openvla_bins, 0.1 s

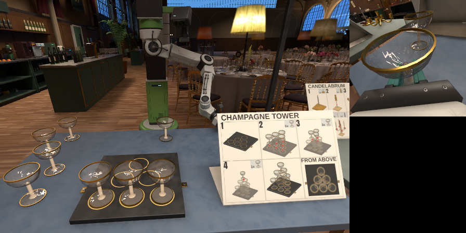R 335 79 977, 65 57 -50, -73 27 -63, 26. Base. Camera 487, -1 -92 -38

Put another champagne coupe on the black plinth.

128 128 128 128 128 128 72 128 128 128
